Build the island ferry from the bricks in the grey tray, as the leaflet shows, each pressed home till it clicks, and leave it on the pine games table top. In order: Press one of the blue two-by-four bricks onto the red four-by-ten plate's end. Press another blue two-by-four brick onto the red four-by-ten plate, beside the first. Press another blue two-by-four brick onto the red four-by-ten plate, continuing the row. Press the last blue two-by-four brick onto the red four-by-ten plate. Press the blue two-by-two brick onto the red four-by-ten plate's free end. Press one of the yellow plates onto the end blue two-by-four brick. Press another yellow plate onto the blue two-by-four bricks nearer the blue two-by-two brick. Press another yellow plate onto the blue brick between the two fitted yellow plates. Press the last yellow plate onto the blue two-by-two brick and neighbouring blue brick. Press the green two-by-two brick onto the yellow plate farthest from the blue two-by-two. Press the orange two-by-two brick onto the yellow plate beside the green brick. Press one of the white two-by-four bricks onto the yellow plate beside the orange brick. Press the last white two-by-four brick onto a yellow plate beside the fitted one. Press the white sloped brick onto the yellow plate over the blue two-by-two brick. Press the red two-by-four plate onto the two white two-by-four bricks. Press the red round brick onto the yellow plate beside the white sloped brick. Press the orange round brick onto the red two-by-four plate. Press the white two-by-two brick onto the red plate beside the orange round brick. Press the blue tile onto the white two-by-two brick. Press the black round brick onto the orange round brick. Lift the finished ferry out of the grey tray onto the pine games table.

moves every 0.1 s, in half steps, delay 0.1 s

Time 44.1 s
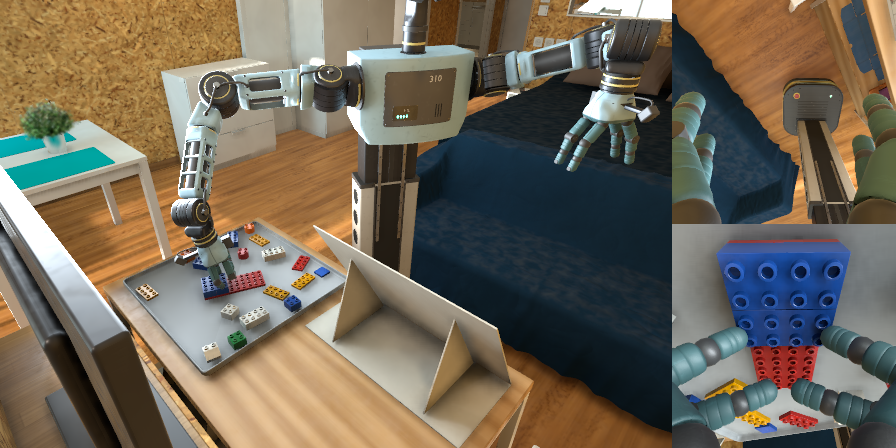C531 R428675473523597509465499594046t519469615i519532615m481512605r481488605e428568520 L632585452500600500403500477112t519566631i519434631m481434631r481566631e661543520

hold
R502512504t500508496i500488495
R500504502t500499500i500499500
R500500502t500496503i500504503m500502500r500498500
R500496502t500493505i500507505m500505500r500496500
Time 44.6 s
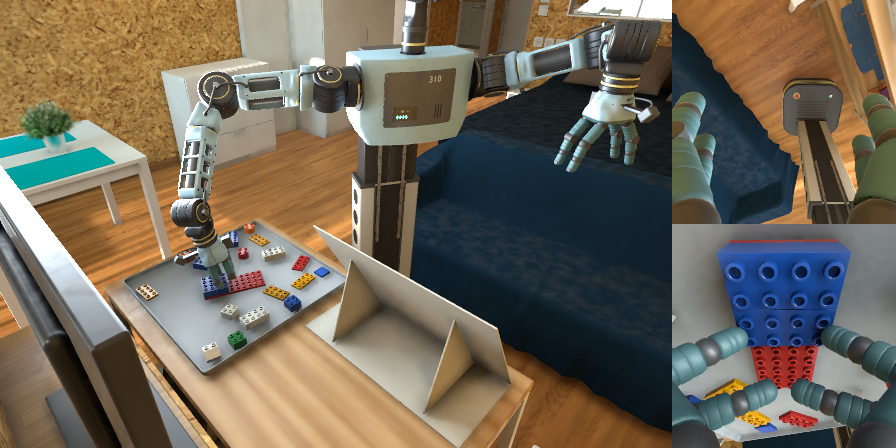C531 R428675473524597510465499594047t519469615i519532616m481513605r481487605e428568521 L631585451500600500403500477112t519566631i519434631m481434631r481566631e661543520

R500494502t500489512i500513514m500514507r500486507
R502492504t500485516i500518516m500525521r500475521
R502490504t500492510i500517514
R504488504t500500502r500487512
R500476502t500506496i500499502m500508505r500492505
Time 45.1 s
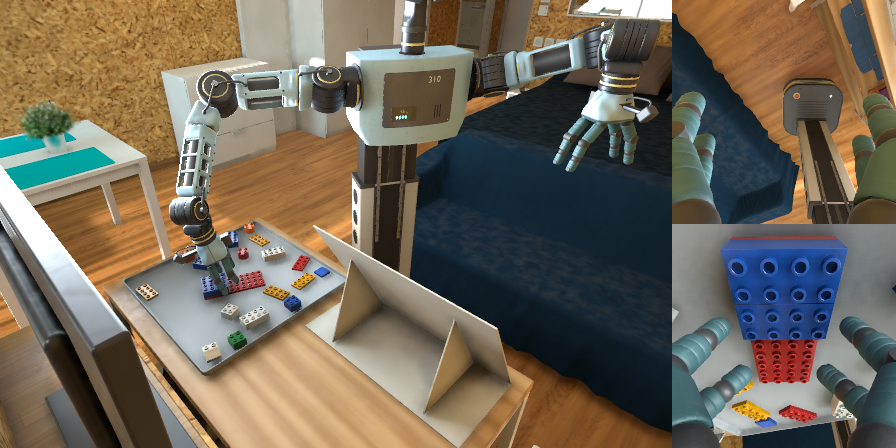C531 R428673473525596510465499594081t519454631i519551633m481537625r481463624e428567522 L631585451500600500403500477112t519566631i519434631m481434631r481566631e661543520

R500470502t500504496i500492496
Ri500490493
R502488504
hold
hold
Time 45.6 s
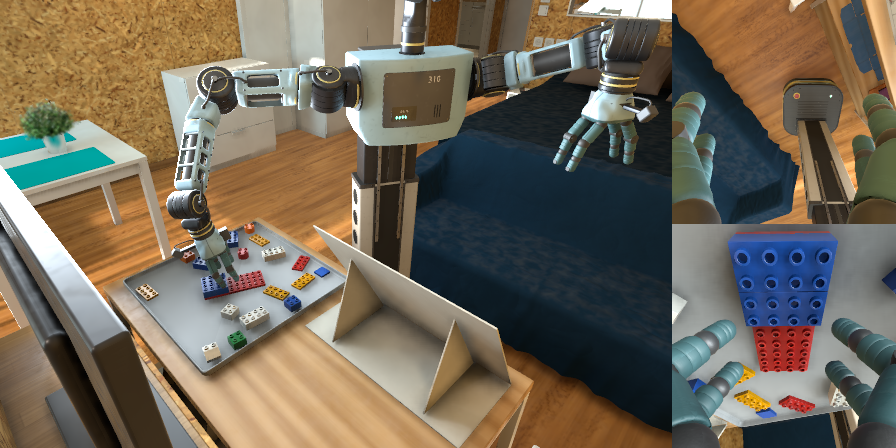C531 R428669473525596510465499594067t519458627i519541627m481542627r481459627e427566524 L631585451500600500403500477112t519566631i519434631m481434631r481566631e661543520

hold
R500486502t500504495i500495492m500495492r500505492
R498474508500494500500t500506492
R486464527500476500500t500505492i500495493m500495493r500505493e498490530
R471464548500456500500t500503499i500495499m500495499r500505499
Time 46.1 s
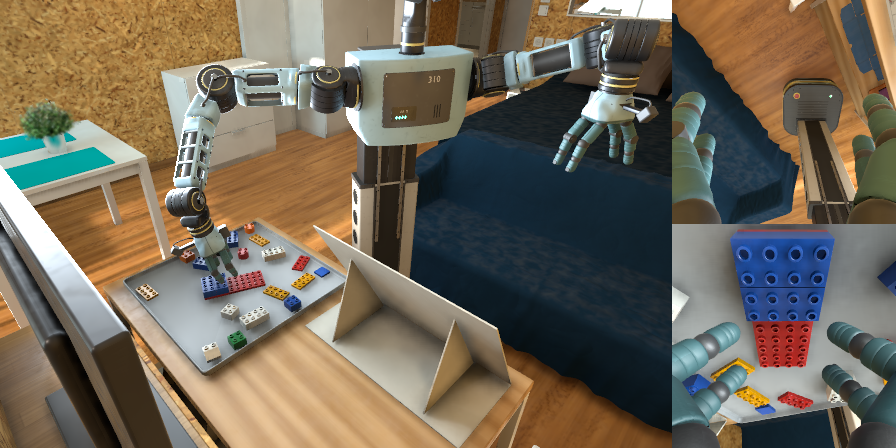C531 R427666475524596511461499592056t519464620i519536619m481536620r481464620e427564526 L631585451500600500403500477112t519566631i519434631m481434631r481566631e661543520

R454476571500434498500t500501498i500499498m500499498r500501498
R443488583500420498500
R437496588500414500500
R439500586500416500500
R446504575502424500500e501494524
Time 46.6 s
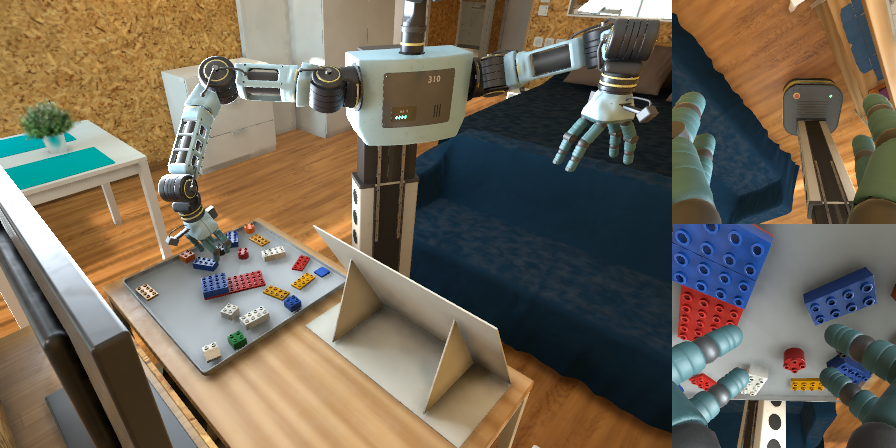C531 R414663493514596523415500552054t519465618i519535618m481535618r481465618e427561534 L631585451500600500403500477112t519566631i519434631m481434631r481566631e661543520

R456510563502438500500
R469512546502456500500
R480510529500472500500
R489506515500484500500
hold
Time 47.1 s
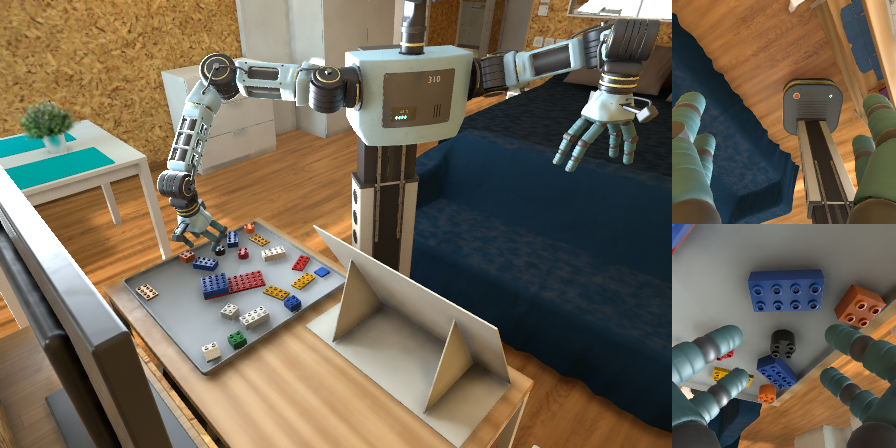C531 R408665500508596526404501527054t519465618i519535618m481535618r481465618e427560537 L631585451500600500403500477112t519566631i519434631m481434631r481566631e661543520

hold
hold
R502510504
R502524504
R502542504500502502500
R502552502
